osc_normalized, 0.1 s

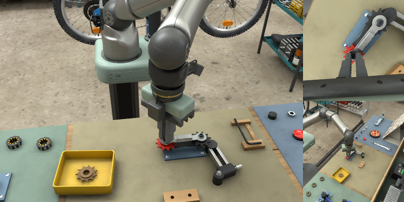R 635 76 933, 0 0 -100, 77 64 0, 8. Base. Camera 1128 -21 1426, -78 10 -62, 13 99 -1

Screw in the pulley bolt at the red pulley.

[0.000, 0.000, 0.000, -0.001, 0.003, -0.358, 1.00, 0.000, 0.000, 0.000]
